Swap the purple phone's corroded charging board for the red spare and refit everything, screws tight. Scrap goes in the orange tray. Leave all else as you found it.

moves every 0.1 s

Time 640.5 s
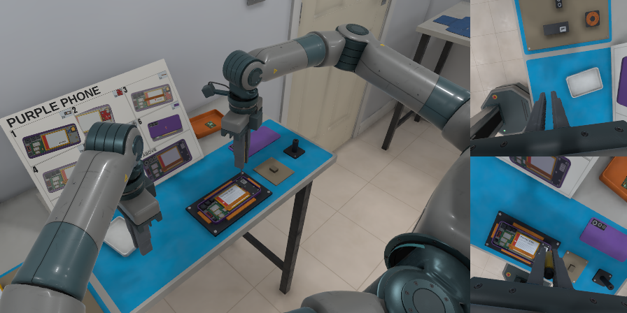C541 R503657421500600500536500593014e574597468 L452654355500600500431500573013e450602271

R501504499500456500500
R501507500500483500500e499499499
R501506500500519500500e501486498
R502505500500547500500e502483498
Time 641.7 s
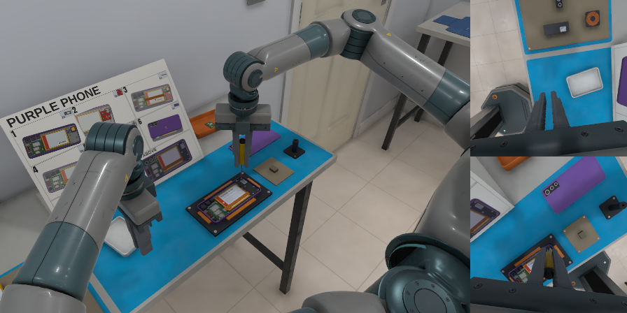C541 R503657421500600500599500487014e575586466 L452654354500600500431500573013e450602271

R502505500500572500500e500488496
R502505499500572500500e500489496
R502505499500572500500e500489496
R502505499500571500500e500488495
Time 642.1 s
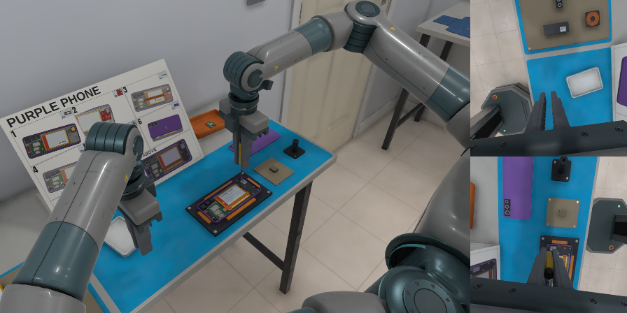C541 R503657421500600500555500417014e576581465 L452654354500600500431500573013e450602271

R502505499500571500500e499488494
R501505499500572500500e499486493
R501505499500572500500
R501505499500573500500
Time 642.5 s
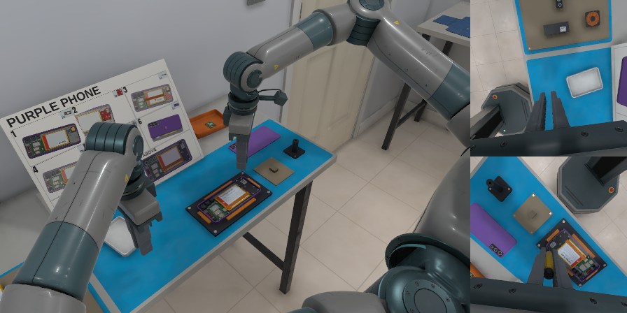C541 R503657421500600500473500404014e576575462 L452654354500600500431500573013e450602271

R501505499500574501500
R501505500500575501500
R501505500500575501500e499482489
R501505500500575500500e498480486
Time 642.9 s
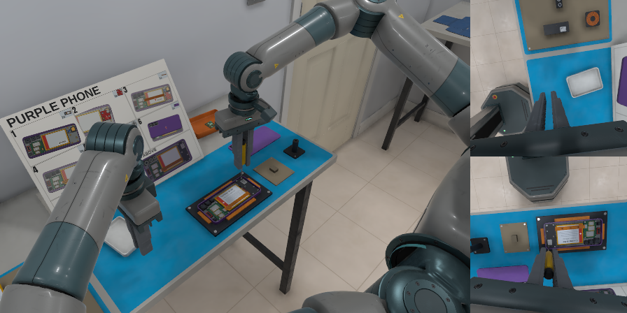C541 R503657421500600500409500459014e576569459 L452654354500600500431500573013e450602271

R501505500500575500500e497479484
R501505500500576500500e497479483
R501505500500566500500
R501505500500543500500
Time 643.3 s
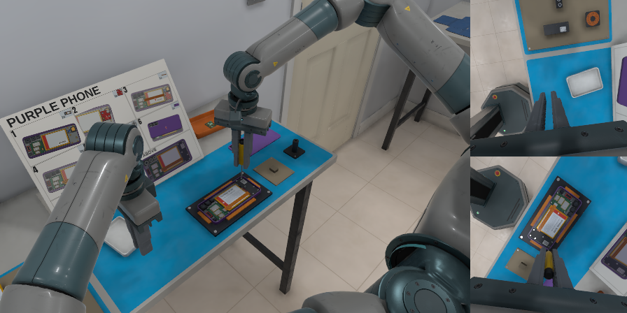C541 R503657421500600500410500544014e576561454 L452654354500600500431500573013e450602271

hold
R501505500500507500500
hold
hold
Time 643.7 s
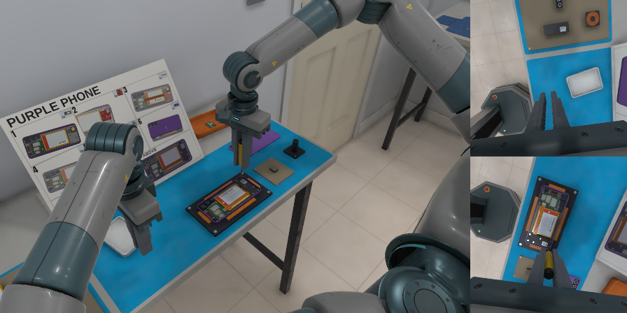C541 R503657421500600500419500559014e576559452 L452654354500600500431500573013e450602271

hold
R501501500500499501500
R501497500500495501500
R501496500500474500500
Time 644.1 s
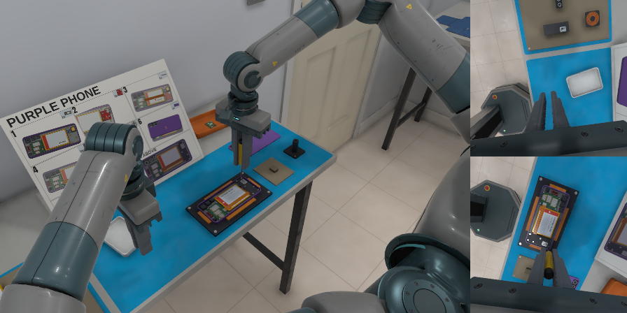C541 R503657421500600500417500556014e576559452 L452654355500600500431500573013e450602271

R502496500500451500500
R503497500500434500500
R503499500500429500500
R502499500500427500500
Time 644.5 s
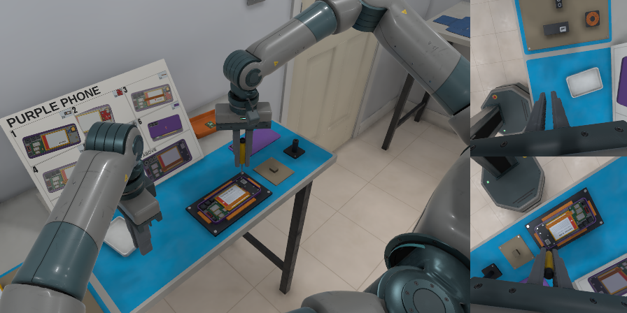C541 R503656421500600500402500482014e576565457 L452654355500600500431500573013e450602271

R501499500500427500500
R501500500500427500500e498522511
R501500500500427500500
R502499500500427501500
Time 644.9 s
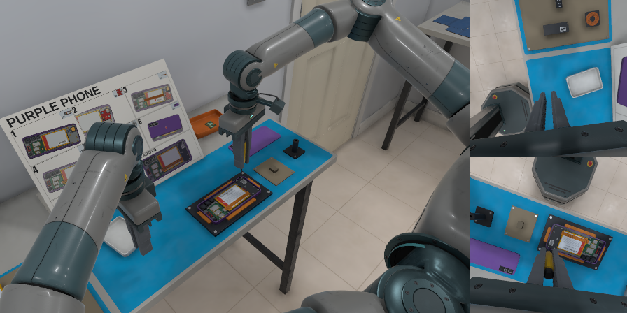C541 R503656421500600500452500413014e576573461 L452654355500600500431500573013e450601271

R502499500500429500500
R501499501500430500500e498520507
R501500500500430500500
R501500500500430500500
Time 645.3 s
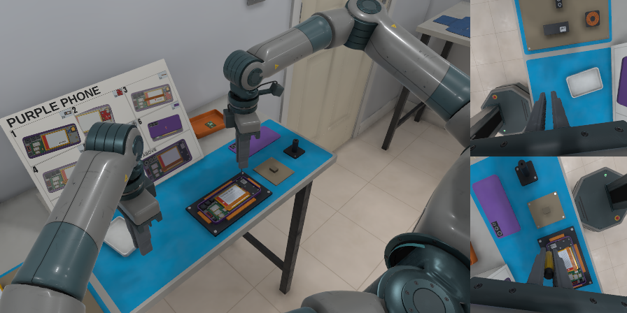C541 R503656421500600500534500406014e576579464 L452654354500600500431500573013e450602271

R501500500500430500500e498515504
R501500501500430500500
R501499500500430500500
R501499500500430500500
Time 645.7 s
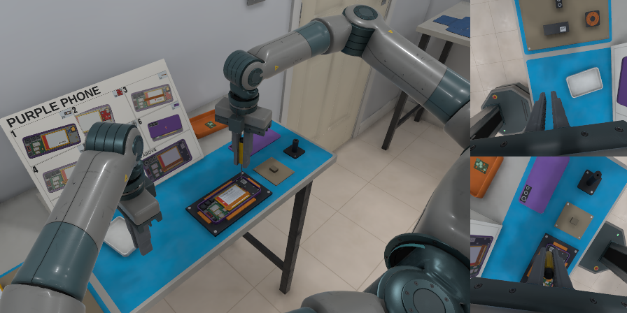C541 R503657421500600500593500464014e576585466 L452654354500600500431500573013e450602271

R501499500500430500500
R501499500500430500500e496513501
R501500500500430500500
R501499500501430500500
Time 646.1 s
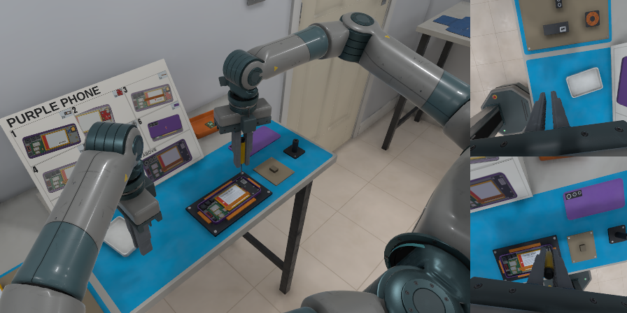C541 R503656421500600499589500546014e575589467 L452654355500600500431500573013e450602271

R502500499501430500500
R502499500501429500500
R501499499500429500500e497510500
R501501500500437500500
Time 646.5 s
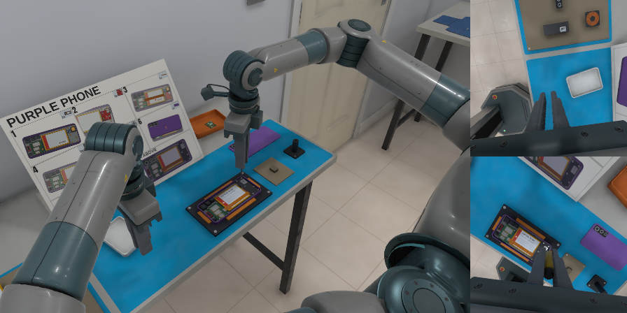C541 R503657421500600500524500597014e574593467 L452654355500600500431500573013e450602271

R501504500500458500500
R502507500500487500500
R502506500500522500500
R502506500500550500500
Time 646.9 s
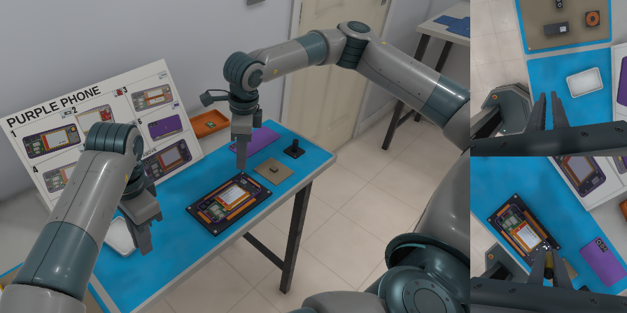C541 R503657421499600500515500599014e574595467 L452654354500600500431500573013e450601271

R502506500500565500500
R501506500500570500500e500493498
R502506500499571500500e500492498
R502505500499572500500
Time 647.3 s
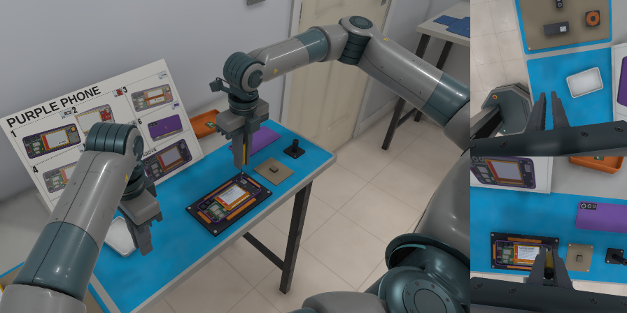C541 R503657421500600501583500556014e574591467 L452654354500600500431500573013e450602271

R502505500499572500500
R502505500499572500500
R502505500500572500500
R502505500500572500500e500490497
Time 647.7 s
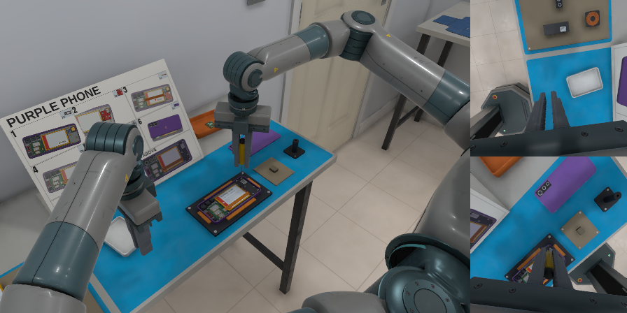C541 R503657421500600500597500474014e575588466 L452654354500600500431500573013e450602271

R502505500500571500500e500489497
R502505500500571501500e501489497
R502505499500572501500e501489497
R501505499500572500500e500489496
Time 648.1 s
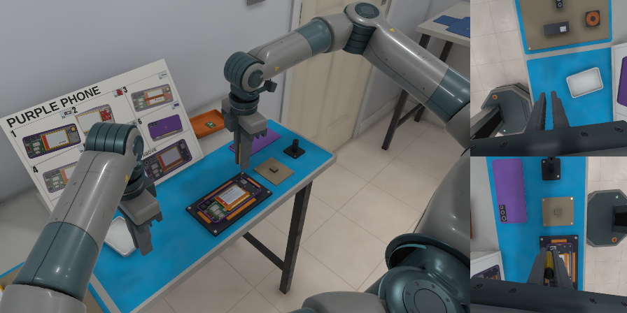C541 R503657421500600500544500410014e576583465 L452654354500600500431500573013e450602271

R501505499500572500500e499488495
R501505499500571500500e499488494
R501505500500571501500e500487494
R501505500500572501500e500487494
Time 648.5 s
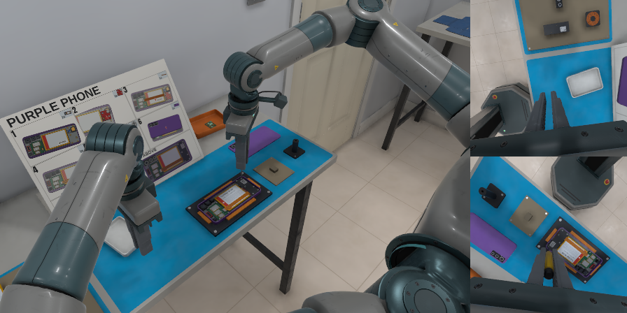C541 R503657421500600500462500408014e576577463 L452654354500600500431500573013e450602271

R501505500500572500500e499486493
R501505500500573500500e498484491
R501505500500574500500e498484490
R501505500500575500500e498482488
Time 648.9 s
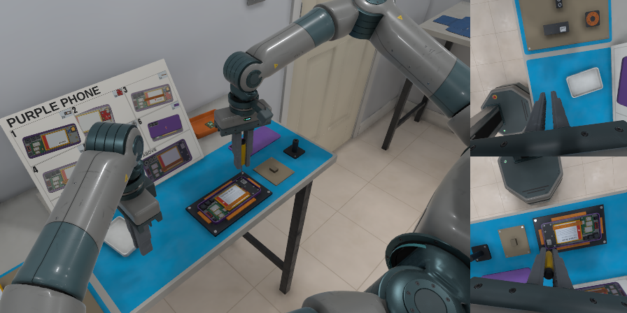C541 R503657421500600500405500470014e576571461 L452654354500600500431500573013e450601271

R501505500500575500500
R501505500500575500500
R501505500501566500500
R501505500501544500500
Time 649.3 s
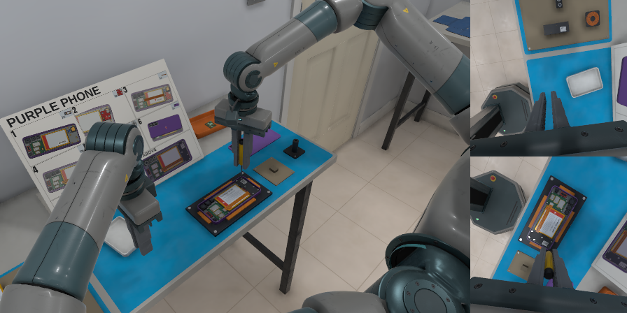C541 R503657421500600500414500550014e576564456 L452654354500600500431500573013e450602271

hold
hold
hold
hold
R502501500500500500500
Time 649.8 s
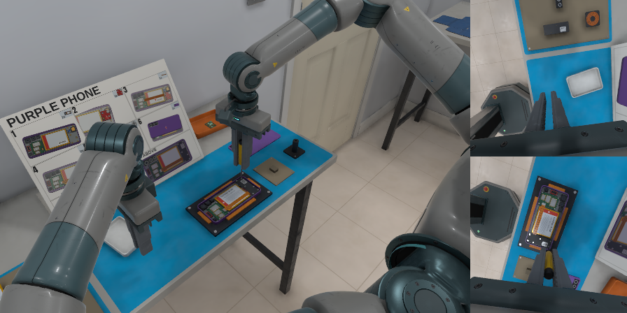C541 R503657421500600500419500559014e576562454 L452654354500600500431500573013e450602271

R502497500500495500500
R502496500500474500500
R502496500500451500500
R502497500500434500500
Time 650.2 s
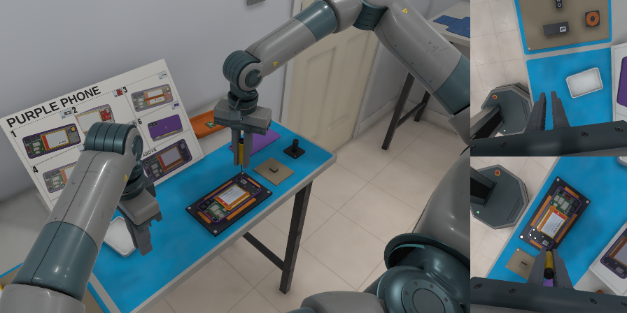C541 R503657421500600500403500526014e576564456 L452654355500600500431500573013e450602271

R502499500500428500500
R502499501500427500500
R502500500500427500500
R502500500500427500500e498521509
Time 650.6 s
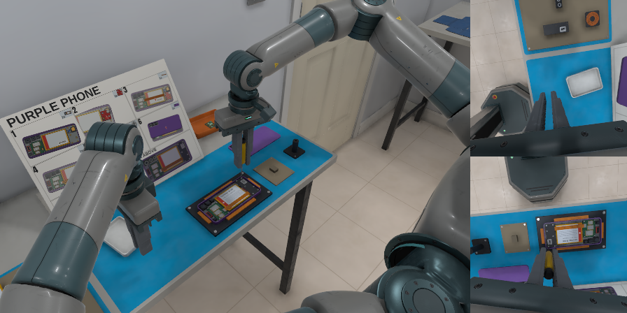C541 R503656421500600500419500442014e576572461 L452654355500600500431500573013e450602271

R501500500500427500500
R501499500500428500500
R501499500500429500500
R501499501500429500500
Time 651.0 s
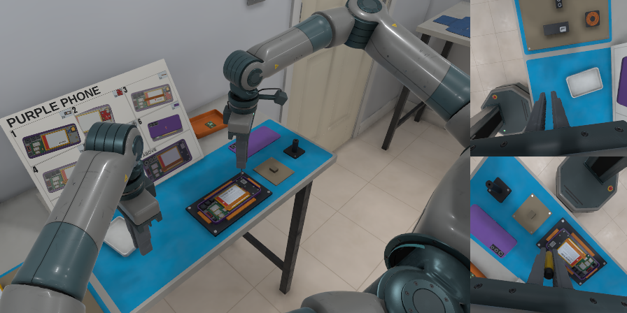C541 R503656421500600500492500400014e576579464 L452654354500600500431500573013e450602271

R502500501500430500500e498516505
R502500501500430500500
R501499500500430500500
R501499500500430500500
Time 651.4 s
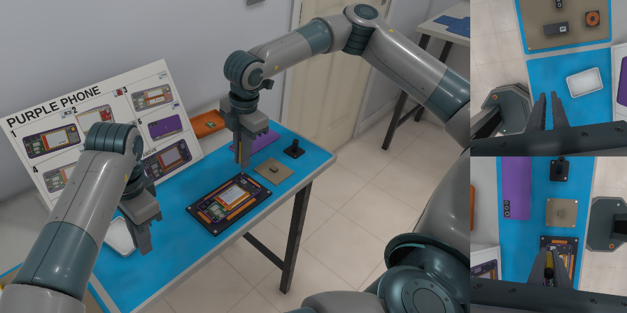C541 R503657421500600500570500429014e576584466 L452654355500600500431500573013e450602271

R501499500500430500500
R501500500500430500500e497513502
R501500500500430500500
R501499500500430500500
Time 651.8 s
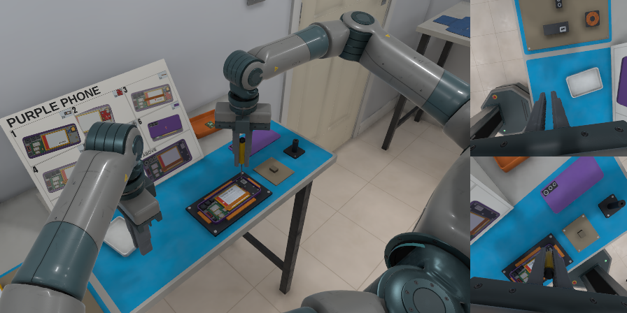C541 R503657421500600500600500506014e575588467 L452654355500600500431500573013e450601271

R501499500500430500500
R501500500500430500500
R501499500501430500500
R501500499501430500500e496510499
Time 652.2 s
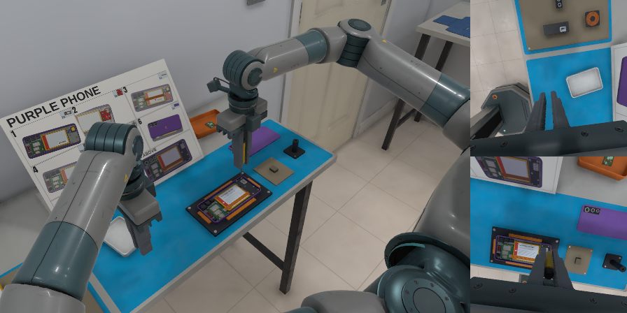C541 R503657421500600500562500579014e574593467 L452654355500600500431500573013e450601271

R501499499501430500500
R501500499500437500500
R502504500500458500500
R502507500500487500500
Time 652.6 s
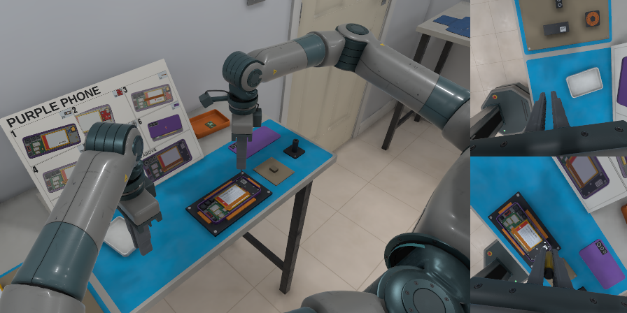C541 R503657421500600500500500600014e574596467 L452654354500600500431500573013e450601271

R502506500500522500500
R502506500500549500500e501497500
R502506501500565500500e500495499
R502506501500570500500e502494500
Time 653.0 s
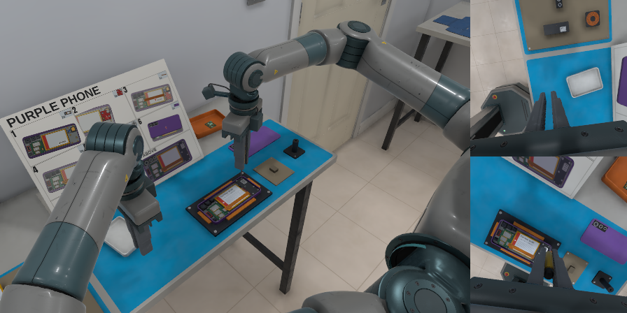C541 R503657421499600500553500585014e574595467 L452654354500600500431500573013e450602271

R502506501499571500500e499494498
R502506500499571500500
R502506500499572500500
R502506500500572500500
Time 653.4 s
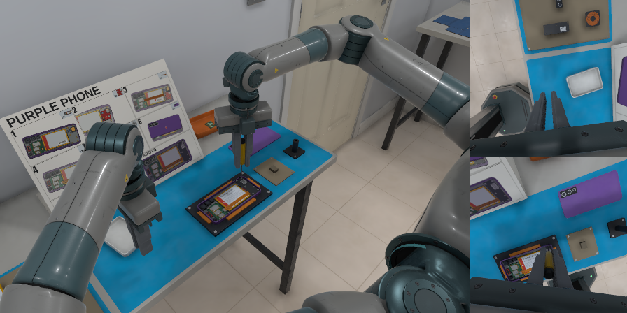C541 R503657421499600500599501517014e575591467 L452654354500600500431500573013e450602271

R502506500500572500500
R502505500500571500500e500493498
R502505500499571500500e501491498
R502505500499572500500e500490497
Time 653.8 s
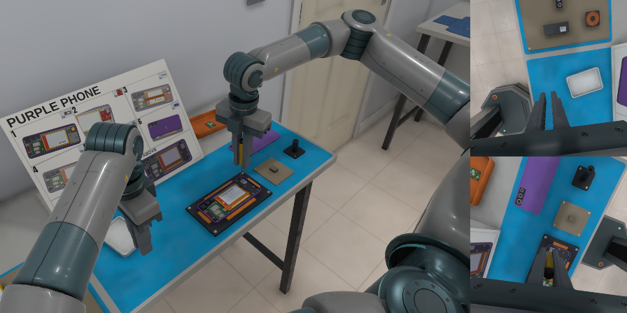C541 R503657421500600500578500437014e575587466 L452654354500600500431500573013e450602271

R502505499499572500500e500490497
R502505499500572500500e499490496
R501505499500571500500e500489496
R501505499500571500500e499489495
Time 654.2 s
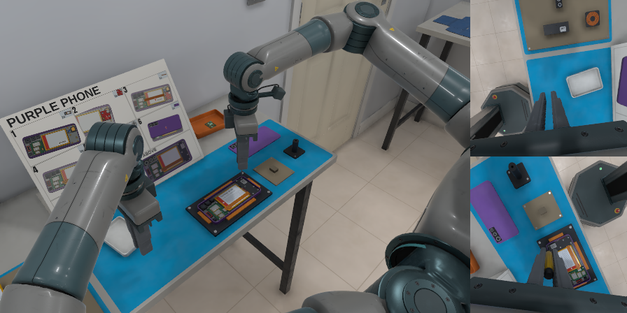C541 R503657421500600500503500400014e575582465 L452654354500600500431500573013e450602271

R501505499500572500500e500488495
R501505499500572500500e499487494
R501505499500572501500e500487494
R501505499500572501500e499486493
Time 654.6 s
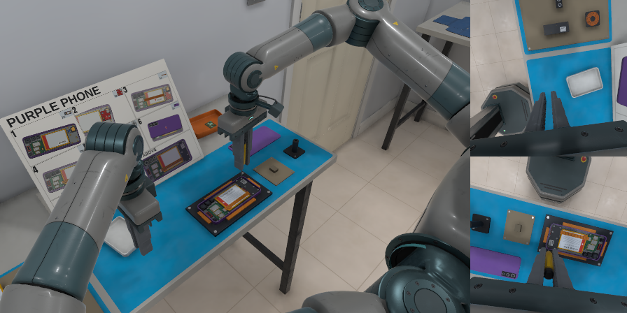C541 R503657421500600500427500432014e576577463 L452654354500600500431500573013e450602271

R501505500500572500500e499486492
R501505500500573500500e498485491
R501505500500574500500e498484490
R501505500500575500500e499482489
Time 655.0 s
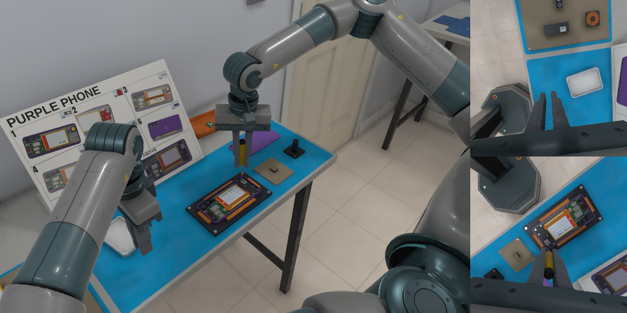C541 R503657421500600500401500512014e576570460 L452654354500600500431500573013e450602271

R501505500500568500500
R501505500500545500500
R501505500500522500500
hold
